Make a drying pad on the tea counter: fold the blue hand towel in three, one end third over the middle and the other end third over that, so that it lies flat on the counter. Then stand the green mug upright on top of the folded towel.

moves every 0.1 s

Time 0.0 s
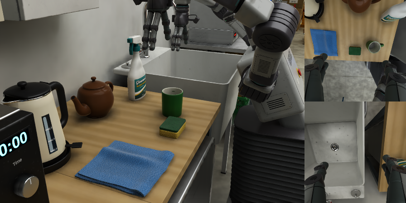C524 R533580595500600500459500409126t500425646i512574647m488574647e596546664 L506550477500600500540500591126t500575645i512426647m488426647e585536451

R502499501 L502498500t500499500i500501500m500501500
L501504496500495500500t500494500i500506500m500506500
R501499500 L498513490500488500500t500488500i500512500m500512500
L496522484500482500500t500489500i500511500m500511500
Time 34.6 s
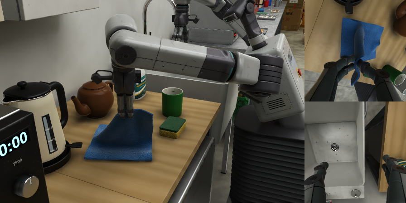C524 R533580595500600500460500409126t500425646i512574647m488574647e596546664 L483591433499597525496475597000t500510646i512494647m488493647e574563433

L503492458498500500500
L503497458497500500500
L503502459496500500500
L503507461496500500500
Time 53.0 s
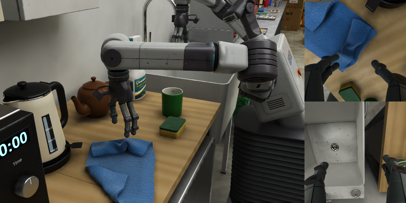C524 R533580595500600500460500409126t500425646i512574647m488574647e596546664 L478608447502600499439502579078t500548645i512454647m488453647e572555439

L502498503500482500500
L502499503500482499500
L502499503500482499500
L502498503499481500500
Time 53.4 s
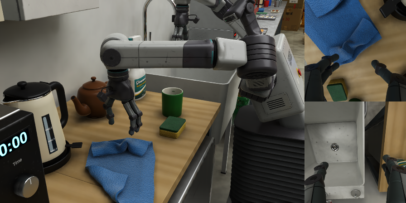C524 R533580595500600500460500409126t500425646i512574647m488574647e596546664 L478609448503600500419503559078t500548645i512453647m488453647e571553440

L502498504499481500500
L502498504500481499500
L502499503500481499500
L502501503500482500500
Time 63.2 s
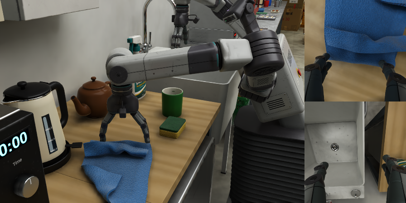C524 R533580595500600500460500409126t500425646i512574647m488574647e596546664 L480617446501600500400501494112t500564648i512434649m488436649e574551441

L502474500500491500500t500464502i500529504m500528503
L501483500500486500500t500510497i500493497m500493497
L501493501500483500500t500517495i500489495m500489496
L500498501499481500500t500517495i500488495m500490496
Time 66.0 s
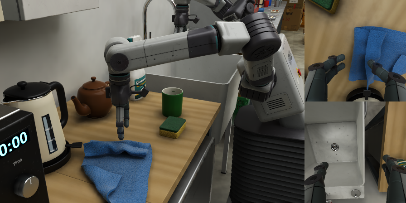C524 R533580595500600500460500409126t500425646i512574647m488574647e596546664 L478611447500600500503500400052t500538646i512469647m488469647e573542449

Lt500495500i500505500m500505500
Lt500495500i500505500m500505500
Lt500495500i500505500m500505500
Lt500495500i500505500m500505500
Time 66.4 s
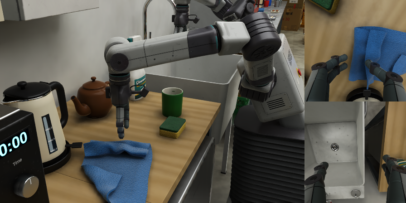C524 R533580595500600500460500409126t500425646i512574647m488574647e596546664 L478611447500600500503500400040t500532646i512474647m488475647e573542449

Lt500495500i500505500m500506500
Lt500495500i500505500m500505500
Lt500495500i500505500m500506500
Lt500495500i500505500m500506500
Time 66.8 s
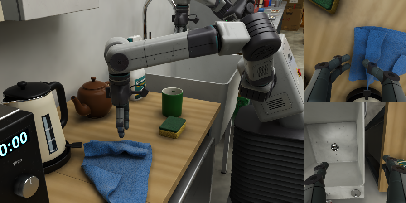C524 R533580595500600500460500409126t500425646i512574647m488574647e596546664 L478611447500600500503500400028t500525646i512480647m488481647e573542449

Lt500495500i500505500m500506500
Lt500495500i500505500m500506500
Lt500495500i500505500m500506500
Lt500495500i500505500m500506500
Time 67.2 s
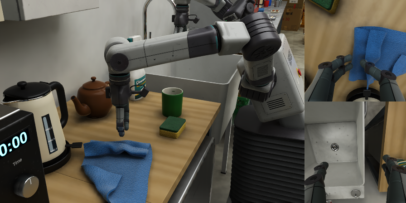C524 R533580595500600500460500409126t500425646i512574647m488574647e596546664 L478611447500600500503500400017t500520646i512485647m488487647e573542449

Lt500495500i500505500m500506500
Lt500495500i500505500m500506500
Lt500495500i500505500m500505500
Lt500495500i500505500
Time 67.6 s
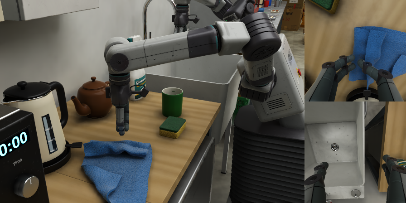C524 R533580595500600500460500409126t500425646i512574647m488574647e596546664 L478611447500600500503500400003t500513646i512492647m488494647e573542449

L501499500499500500500t500495500i500505500e494504499
L500503499494502500500t500495500e492505499
L498507498489504500500t500495500e490503502
L497509498488504500500t500492496i500506497m500506497e489500505
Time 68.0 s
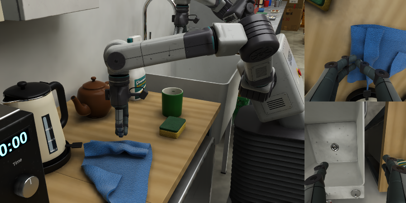C524 R533580595500600500460500409126t500425646i512574647m488574647e596546664 L477614446500599489499489401000t500507646i512496647m488496647e572543448

L498510498489504500500t500481489i500516492m500516492e489502504
L500509499493502500500t500473481i500523486m500523486e491506499
L501508500497501500500t500480488i500517491m500517491e493508496
L501507500t500487493i500510494m500510494
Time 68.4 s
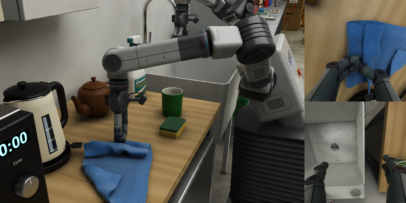C524 R533580595500600500460500409126t500425646i512574647m488574647e596546664 L476618445500598480496480402000t500502642i512500644m488500645e570544448

L502507500t500495498i500504498m500504498
L502507500t500501500i500499500m500499500
L501506500t500504501i500498501m500499501
L502503500t500515503i500487503m500488503
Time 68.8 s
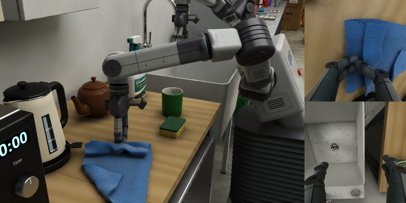C524 R533580595500600500460500409126t500425646i512574647m488574647e596546664 L476622445500598480496480402000t500505643i512498645m488498646e569545447

L503500499t500532504i500468504m500468504
L503498498502500501500t500536502i500457501m500456501
L503498498504500500500t500531499i500461499m500460499
L502501497505500499500i500466496m500465496
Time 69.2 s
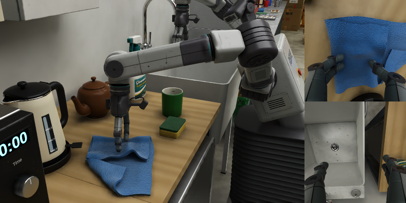C524 R533580595500600500460500409126t500425646i512574647m488574647e596546664 L477621444499599484496484401066t500544646i512461647m488461647e571546446

L502503497505500499500i500474496m500474496
L502502498504500500500i500480497m500480497
L503501498503500500500m500487498
L503500498502500500500i500493500m500493499
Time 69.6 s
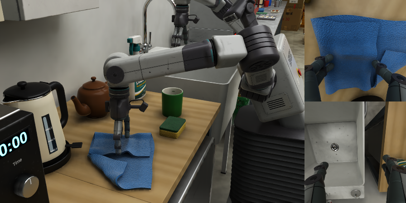C524 R533580595500600500459500409126t500425646i512574647m488574647e596546664 L477622442500600491496491400091t500549645i512441644m488441644e571549443

L503499498502500500500t500497501i500501502m500501502
L503499497t500493500i500512503m500511503
L503499497501500500500t500484499i500520503m500519503
L503499497t500475496i500528501m500528501
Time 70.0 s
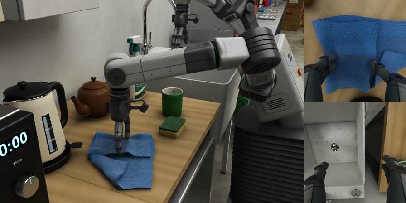C524 R533580595500600500459500409126t500425646i512574647m488574647e596546664 L477621442499600494496494400069t500537645i512452646m488451646e572550442

L503500496501500499500t500469492i500530498m500531498
L503500496t500481495i500520498m500521498
L503499497500500500500t500526503i500484500m500485500
L502498497i500473501m500474501
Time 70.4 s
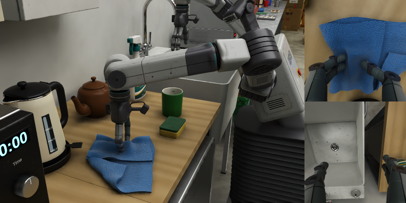C524 R533580595500600500460500409126t500425646i512574647m488574647e596546664 L478622440500600495496495400034t500522642i512471646m488470645e573551441

L502498497i500472500m500472500
L502499498501500500500i500481499m500481499
L501499498
L501499497m500495499
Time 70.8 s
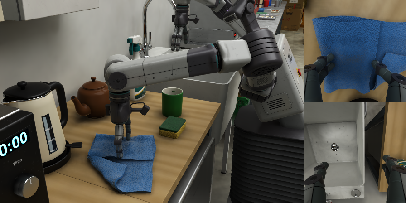C524 R533580595500600500460500409126t500425646i512574647m488574647e596546664 L478622439500600496496496400089t500548645i512442646m488442646e573551441

L501499497i500499499m500501500
L501498497i500503500m500504501
L501498497i500505500m500506501
L501498497499500500500i500507501m500508501
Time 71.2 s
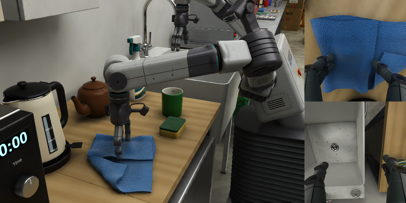C524 R533580595500600500459500409126t500425646i512574647m488574647e596546664 L478622437500600496496496400088t500548645i512444645m488444646e573552441

L501498497i500507501m500508501
L502498497i500507501m500508501
L502499497i500507501m500507501
L501499497m500506500
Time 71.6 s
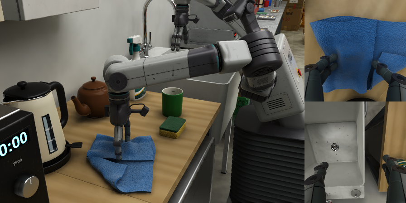C524 R533580595500600500460500409126t500425646i512574647m488574647e596546664 L478621436500600496496496400081t500549645i512451647m488451647e573552441

L501499497499500500500i500505500m500505500
L501499497i500504500m500504500
L501498497
hold
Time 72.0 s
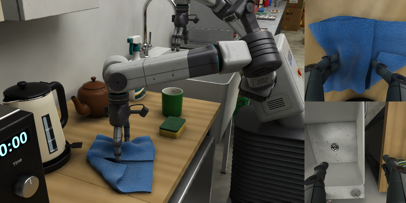C524 R533580595500600500460500409126t500425646i512574647m488574647e596546664 L478621435500600495496495400078t500549645i512454647m488454647e572552441

L502499500i500501500
Lm500501500
hold
Lt500503500i500497500m500498500
L502499502i500495500m500496500
L502499504
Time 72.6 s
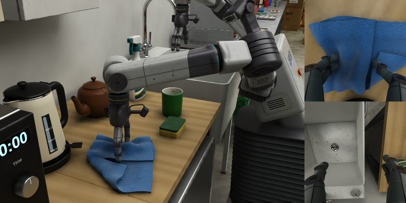C524 R533580595500600500460500409126t500425646i512574647m488574647e596546664 L478621435500600495496495400082t500551645i512452646m488453647e573552441

L502498506t500506500i500490500m500491500
L501498506t500501501i500495501m500495500
L501499506501500500500t500505500i500490500m500490499
L501499505t500501500i500495500m500495500
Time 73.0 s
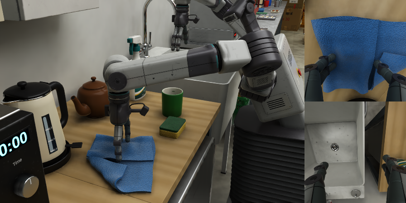C524 R533580595500600500460500409126t500425646i512574647m488574647e596546664 L478621437500600496496496400091t500554646i512446647m488446647e573551441

L502498504t500506500i500490499m500490499
L502498503501500501500t500507500i500490499m500490499
L501495501507500500500i500491499m500491499
L501493499513500500500i500494499m500494500
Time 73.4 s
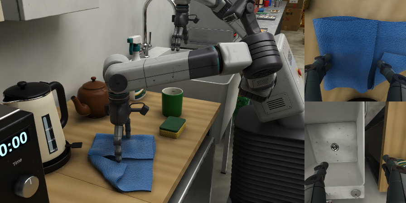C524 R533580595500600500459500409126t500425646i512574647m488574647e596546664 L478621438501600503496503400111t500562646i512434646m488434646e573553440

L501493497515500500500i500501500m500502501
L502494497515500499500i500504501m500505501
L502495498511500499500i500505501
L502496499507500500500m500503500
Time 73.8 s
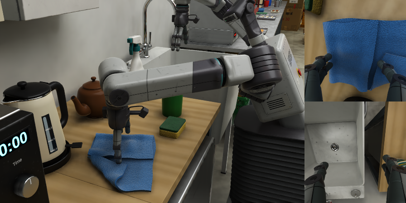C524 R533580595500600500460500409126t500425646i512574647m488574647e596546664 L478619437501598521496521402109t500563645i512437647m488437647e572560436

L501497500504500500500i500502500
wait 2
L502499500
hold
Lt500497500i500503500m500502500
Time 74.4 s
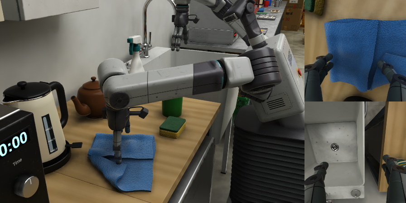C524 R533580595500600500460500409126t500425646i512574647m488574647e596546664 L478619437501597525496525403107t500563645i512439647m488439646e572561435

L503497501497501500500t500496501m500504501
L506497502495502500500t500488502i500509501m500510501
L508498504497504501500t500496500i500503500m500503500
L509500503499507501500t500495500i500505500m500505500
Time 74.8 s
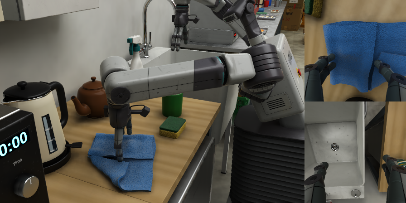C524 R533580595500600500460500409126t500425646i512574647m488574647e596546664 L480619438502598520493520402092t500555647i512445647m488446647e574559436

L507502500499508500500t500484500i500514501m500513501
L505503497500509500500t500500499i500503500m500503500
L503502492499509500500t500501499i500500499m500500499
L500501486498509500500t500499499i500504499m500504499
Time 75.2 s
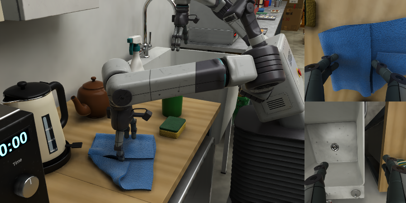C524 R533580595500600500460500409126t500425646i512574647m488574647e596546664 L481620437504598519482520404080t500548646i512452648m488452648e574559435

L495501483498509501500t500487499i500513499m500513499
L490501483498509501500t500499500i500503500m500502500
L487500482498508501500t500500501i500502500m500502500
L485499483498507501500t500504500i500498500m500498500
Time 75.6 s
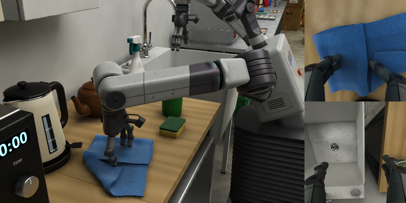C524 R533580595500600500460500409126t500425646i512574647m488574647e596546664 L477621428505599515468516407069t500543646i512457647m488457647e568562436

L484499484498506501500t500503500i500499500
L483499485498505501500t500501500i500501500
L482499485498502501500t500494500i500505500m500505500
L482498485497500501500t500487498i500510499m500510499
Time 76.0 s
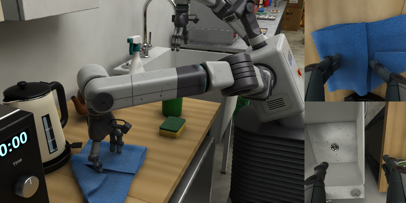C524 R533580595500600500460500409126t500425646i512574647m488574647e596546664 L469621421505599512461513409067t500542646i512458647m488458647e558566440

L482498485497499502500t500476495i500519497m500519497
L482497485497498502500t500472492i500523495m500524495
L481495485496497502500t500482496i500517497m500517497
L482494486495496503500t500493499i500509499m500509499
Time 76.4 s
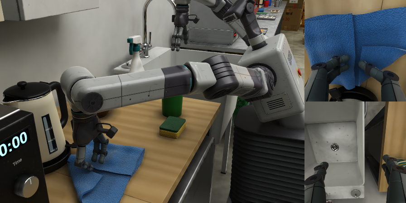C524 R533580595500600500460500409126t500425646i512574647m488574647e596546664 L461621414504600508463509407021t500516640i512478643m488478643e546570446

L488493490496495502500t500505503i500498502m500498502
L495493490497493501500t500515505i500489503m500489503
L498491491498493501500t500516505i500489503m500489503e478527513
L497490499498497501500t500510503i500493502m500493502e482522512
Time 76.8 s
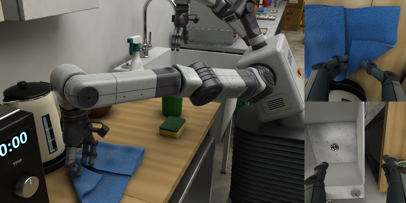C524 R533580595500600500460500409126t500425646i512574647m488574647e596546664 L455618408501600503472503404034t500525644i512475646m488474646e536578452

L498491506499501500500m500498501e491511508
L502489504
Re498502497 L505489500e501497500
Re495504497 L505491500e502481506
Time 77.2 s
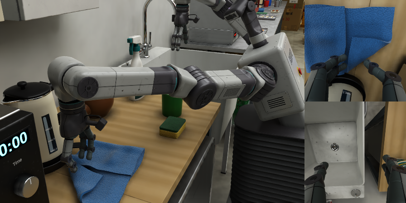C524 R533580595500600500460500409126t500425646i512574647m488574647e597545664 L454614409500600502472502404040t500529645i512472647m488472647e535579454

L503492501500499499500e499480510
L506486497500497500500e496475516
L513489495501496500500e499467522
L520486492500494501500e506457520
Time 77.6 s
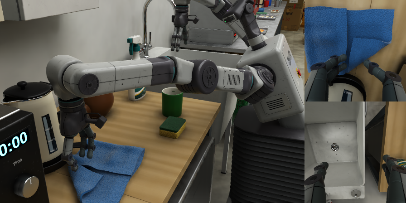C524 R533581595501600500459500409126t500425646i512574647m488574647e596546664 L454613410502600502472502404040t500529645i512472647m488472647e535569458

L525484492499492502500
L526496494499492501500
L530505492499491500500
L535507491500489499500
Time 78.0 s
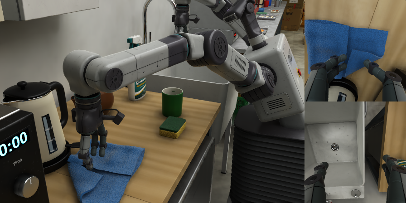C524 R533580595500600500460500409126t500425646i512574647m488574647e596546664 L466610405500600501485501401040t500529645i512472647m488472647e543551463

L533504493500490499500e518481500
R502498500 L526503494499492500500e516488496
L519501496499495500500e512494495
L512501498500497499500e505500496
